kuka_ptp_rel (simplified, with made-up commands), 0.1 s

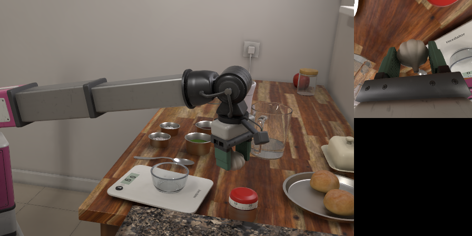R joints -34 103 219 226 6 -99 31, 731 567 95, -1 12 -99, 9 -99 -12, 54. Camera 1355 -30 482, -78 54 -32, 56 83 4

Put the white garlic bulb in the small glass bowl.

PTP_REL {A1 1.06, A2 0.54, A3 -9.5, A4 -9.5, A5 2.20, A6 0.27, A7 -0.58}
GRIP(48.7)
